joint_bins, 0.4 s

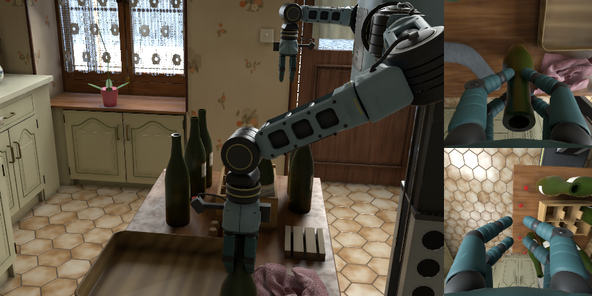R joints 104 110 -103 126 87 -93 -79, 309 -440 393, 0 0 -100, -10 99 0, 14, tips 19 -15 131, 19 15 131, -19 15 131, -19 -15 131. L joints 92 95 -122 101 -96 60 -81, 337 506 233, 0 0 -100, 3 -100 0, 9, tips 20 12 129, 19 -13 130, -19 -10 129, -19 11 129. Torso joints 873. Base. Camera 248 1240 724, 16 -93 -34, -98 -18 1

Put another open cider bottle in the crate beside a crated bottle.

128 129 129 128 128 127 127 33 128 128 128 128 128 128 128 128 128 128 128 128 142 147 149 146 126 165 127 0 128 124 125 128 134 123 128 134 123 128 122 123 127 128 128 128
